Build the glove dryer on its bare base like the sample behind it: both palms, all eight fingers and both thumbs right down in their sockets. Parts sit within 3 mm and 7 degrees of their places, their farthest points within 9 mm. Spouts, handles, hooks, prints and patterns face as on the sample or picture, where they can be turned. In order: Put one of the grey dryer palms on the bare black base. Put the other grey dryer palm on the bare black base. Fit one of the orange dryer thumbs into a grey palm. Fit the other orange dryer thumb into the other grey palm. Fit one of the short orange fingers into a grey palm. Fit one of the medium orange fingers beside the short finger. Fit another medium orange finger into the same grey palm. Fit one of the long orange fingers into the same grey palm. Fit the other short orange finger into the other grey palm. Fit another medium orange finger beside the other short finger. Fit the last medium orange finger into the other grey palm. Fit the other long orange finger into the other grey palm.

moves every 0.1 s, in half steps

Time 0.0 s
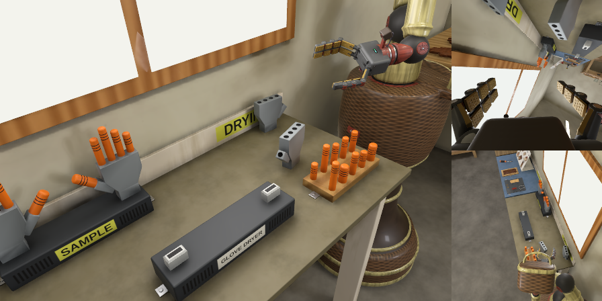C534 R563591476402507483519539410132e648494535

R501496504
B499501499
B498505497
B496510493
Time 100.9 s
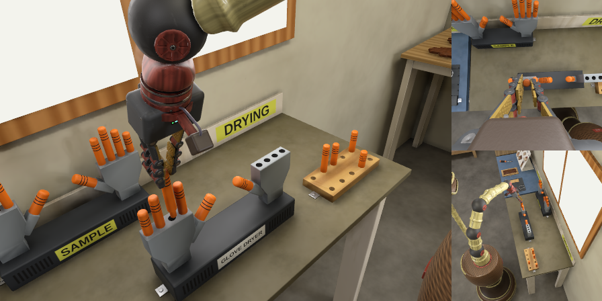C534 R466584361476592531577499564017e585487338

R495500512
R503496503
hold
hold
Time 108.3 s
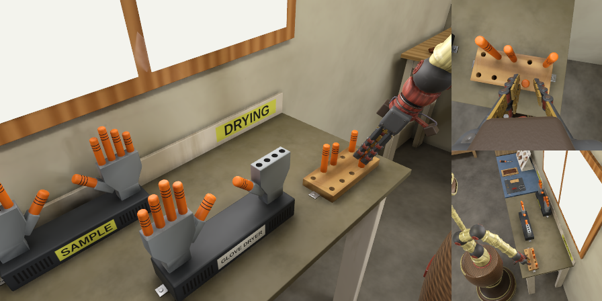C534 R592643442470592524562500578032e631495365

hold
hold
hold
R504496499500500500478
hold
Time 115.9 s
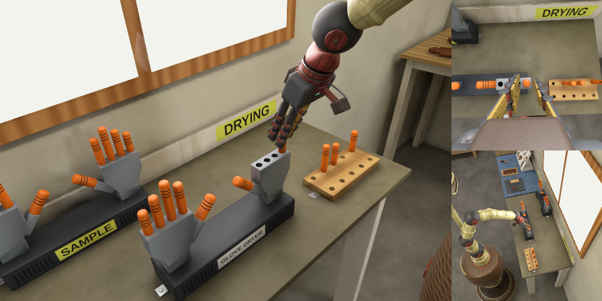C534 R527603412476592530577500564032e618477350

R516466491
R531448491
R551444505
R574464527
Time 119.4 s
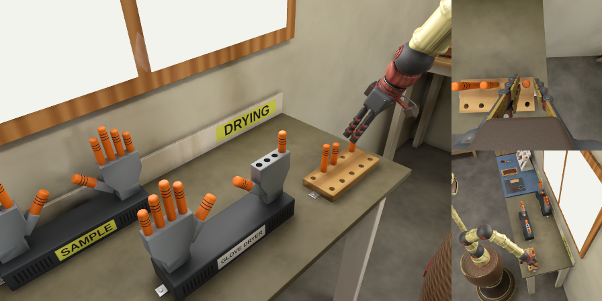C534 R591638461475592530577500564032e627492378

R501498498
hold
hold
hold
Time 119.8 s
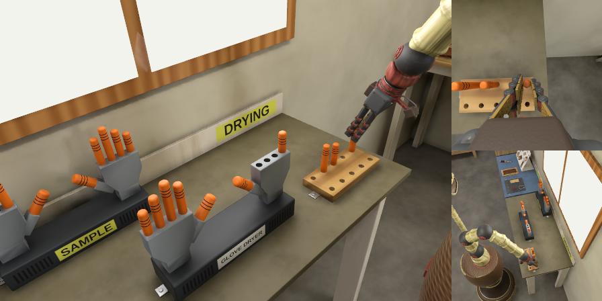C534 R591638461475592530577500564018e627492378

hold
hold
hold
R501492498
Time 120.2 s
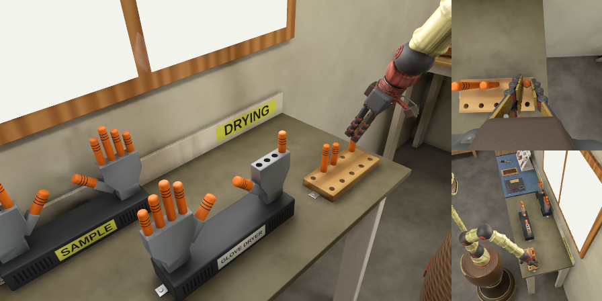C534 R591638461475592530577500564017e627492378

R501480498
R499460496
R498434494
R492412488
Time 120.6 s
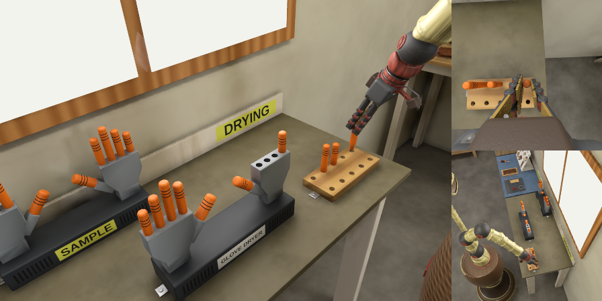C534 R590629461475592531577500564017e628488374

R481400476
R467400462
R455410448
R444420439
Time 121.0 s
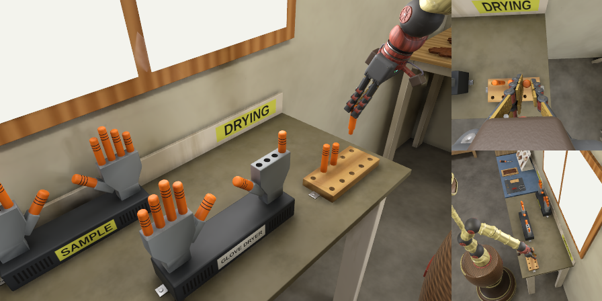C534 R583610453475592531577499563017e630479360

R438430432
R432438427
R429446424
R427452423
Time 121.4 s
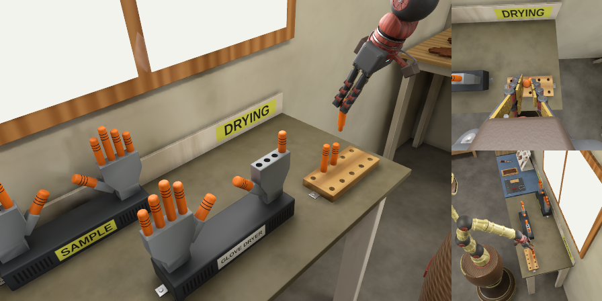C534 R569599439476592531577499563017e633475347

R424458421
R422462422
R420468422
R420472422
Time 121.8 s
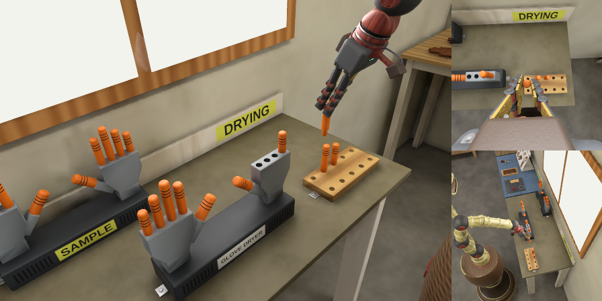C534 R554592423476592531577499563017e636474341

R419474423
R417478423
R413482426
R410488429
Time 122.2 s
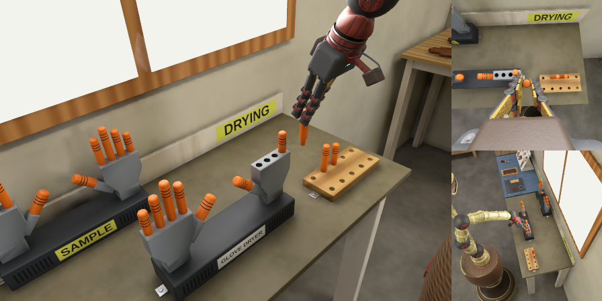C534 R536588409476592531577499563017e634474341

R407492434
R407498441
R409506457
R421510476
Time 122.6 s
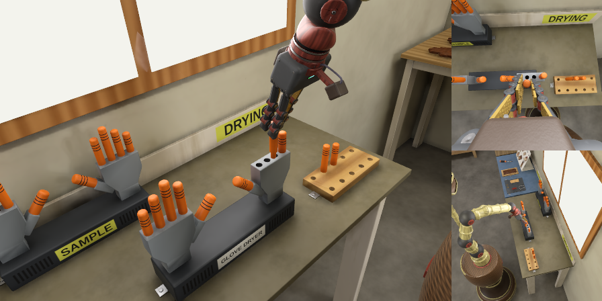C534 R518589399476592531577499563017e623475344

R445512496
R471508508
hold
R502498501
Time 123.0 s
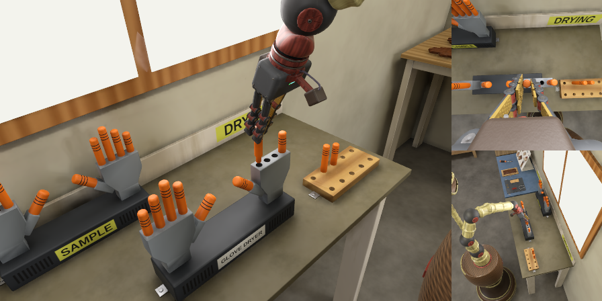C534 R512591399475592530577500564017e616477347

hold
R502498499
hold
hold
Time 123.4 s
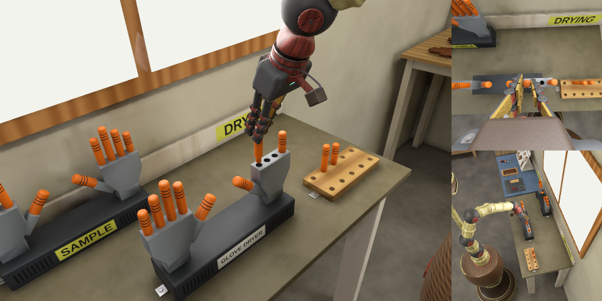C534 R512591399475592530577500564017e616477347

R504496501
R505494503
hold
hold
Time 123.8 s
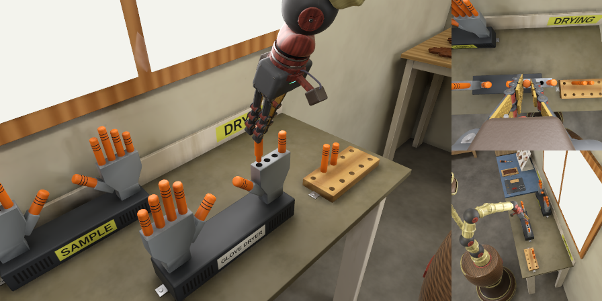C534 R512591400475592530577500564017e616477347

hold
R504506499
R504514499502500499500
R504520499
R504518499
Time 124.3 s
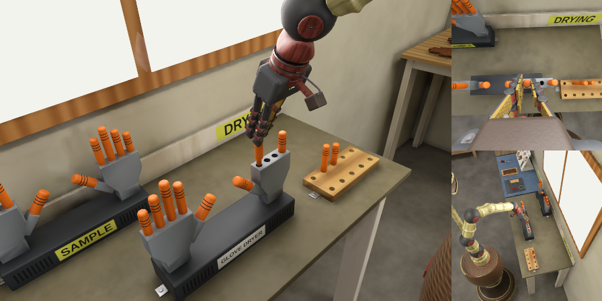C534 R512593400476592531577499564017e615477347

R504520499
R504520499
R504526499
R504528499
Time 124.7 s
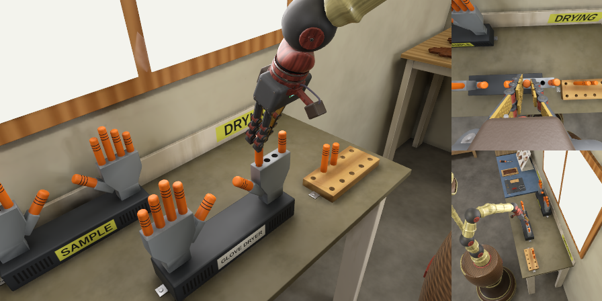C534 R512597400475592531577499564017e613478348

R504522499
R504514501
R504508501
R504502501
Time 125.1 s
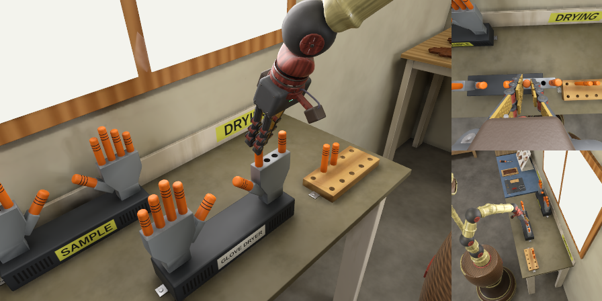C534 R512598400475591532577499564017e612478348

R506500500
hold
hold
R504496499500500500500
hold
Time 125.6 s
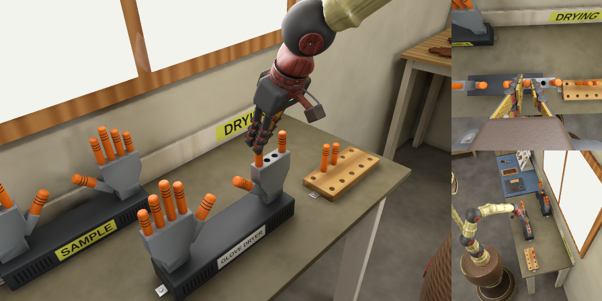C534 R512598400475592531577499564017e613478348

hold
hold
R504496499500500500510
hold
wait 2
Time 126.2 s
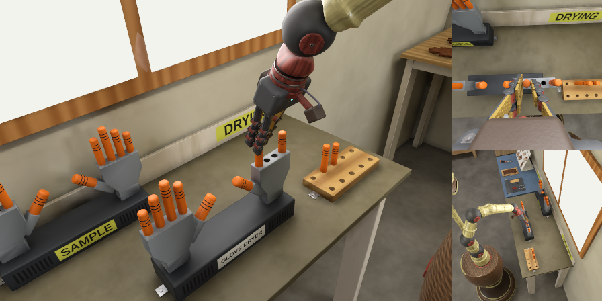C534 R512598399475592531577499564021e613478348

hold
hold
R504492499
R509482495
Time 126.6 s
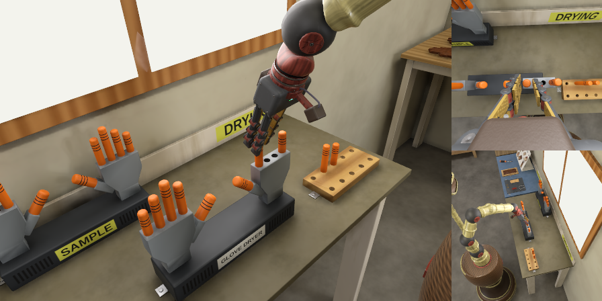C534 R512598399475592531577499564027e613478348

R519464493
R533442493500496500500
R552434502500492500500
R576448529500490500500
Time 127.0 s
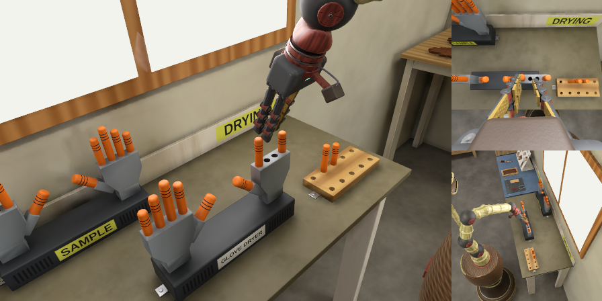C534 R519588399474592530575499567027e622475345

R594476555498488499500
R596498571498486499500
R594516576499486498500
R589528575502486499500
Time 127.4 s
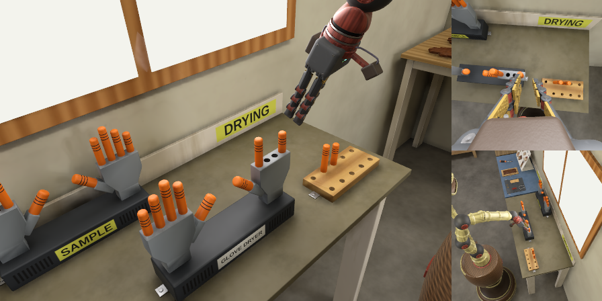C534 R538588413471592526568500573027e633474342

R587536576502486499500
R585544574502484499500
R583550575501484498500
R580558573501484498500
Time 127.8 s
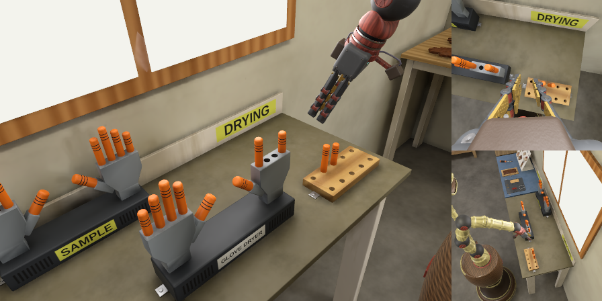C534 R554597427468592523559500581027e633475344

R576566572502486499500
R571574568502486499500
R565582563502486499500
R557590555501486498500
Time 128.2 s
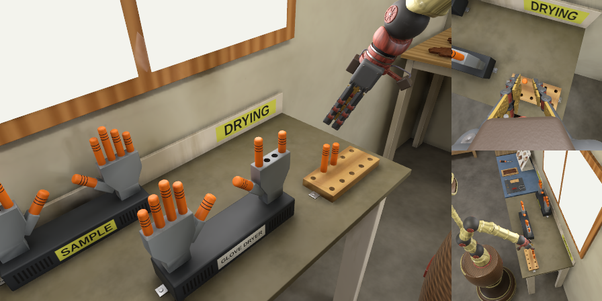C534 R567613441465592520551501586027e629479356

R547598543501488498500
R530602527502490499500
R516594514502492499500
R507570502
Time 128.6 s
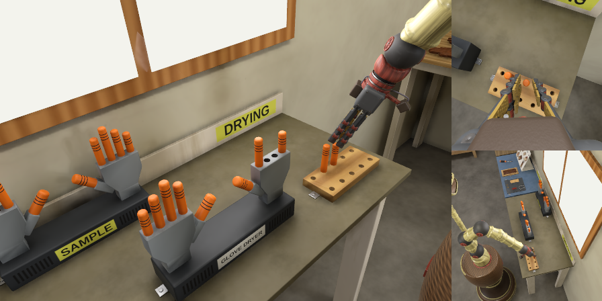C534 R573632447464592517545500590027e625488370

R501540498
R501514496
hold
R501498498500500500500
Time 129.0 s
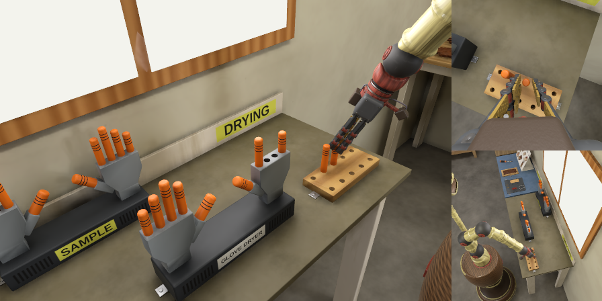C534 R573636446465592518545500589027e624491373

hold
hold
hold
R499496498
R499496496
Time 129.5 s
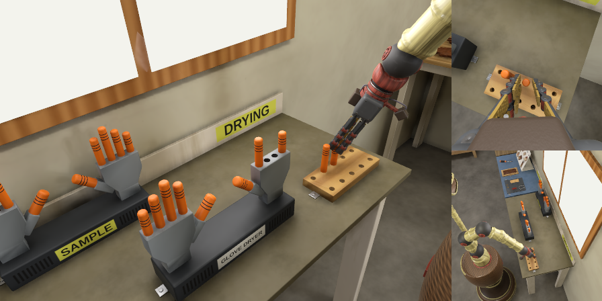C534 R573636446465592518545500589027e624491373

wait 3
R502498499500500500483
hold
hold
R501496498
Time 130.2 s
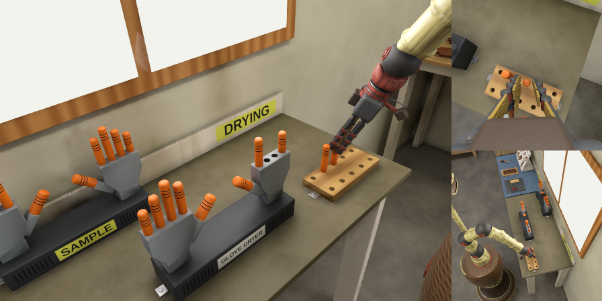C534 R573636446465592518545500589027e623491373

hold
hold
hold
hold
